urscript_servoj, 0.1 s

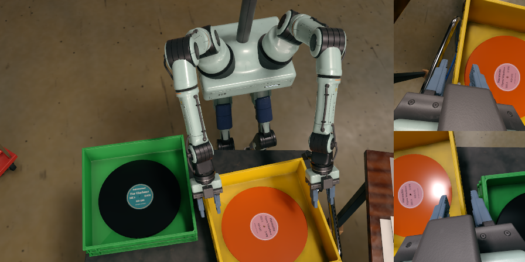R joints 3 29 -6 98 -35 10 15, 521 -268 143, 58 2 -82, 3 -100 0, 43. L joints -26 42 -21 87 -43 17 46, 562 103 143, 57 1 -82, 2 -100 0, 44. Torso joints 281. Camera 964 -366 1466, -49 7 -87, 19 98 -2
servoj([0.0591, 0.4978, -0.1011, 1.7020, -0.6094, 0.1683, 0.2667]) # right
rq_move(138) # right
servoj([-0.4505, 0.7416, -0.3649, 1.5110, -0.7499, 0.3031, 0.7965]) # left
rq_move(135) # left
set_torso([0.281])

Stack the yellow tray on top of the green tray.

servoj([0.0536, 0.5362, -0.1193, 1.6863, -0.6124, 0.1428, 0.2751]) # right
servoj([-0.4380, 0.7756, -0.3687, 1.4923, -0.7492, 0.2834, 0.8014]) # left
